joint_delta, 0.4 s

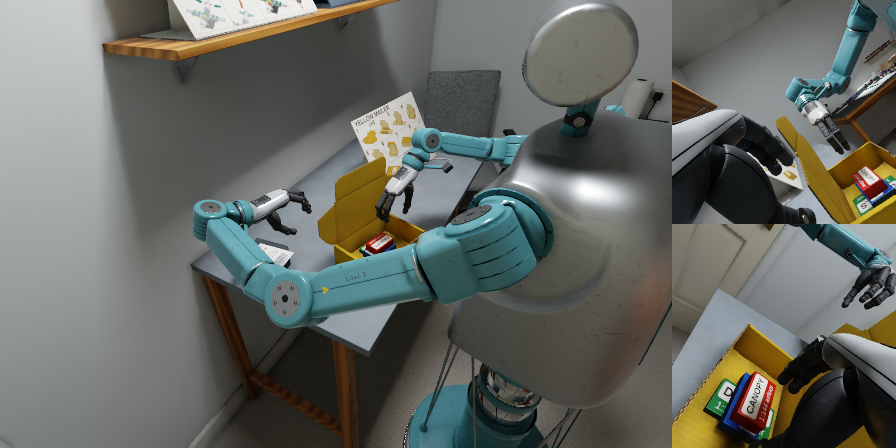R joints 54 36 -54 107 79 -68 -27, 434 -63 136, 0 9 -100, 14 99 9, 63, tips 15 8 124, 21 86 125, 4 86 125. L joints 58 35 -28 58 119 -95 -74, 519 214 224, -11 -60 -79, -3 80 -60, 47, tips 15 -15 124, 21 -77 125, 4 -78 125. Torso joints 338. Base. Camera -75 623 734, 60 -53 -60, -69 -72 -5

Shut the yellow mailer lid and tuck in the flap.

R415601650401787486242480t500507500i500492500m500491500 L545404483398474405257501t500500500i500499500m500500500 B500500500
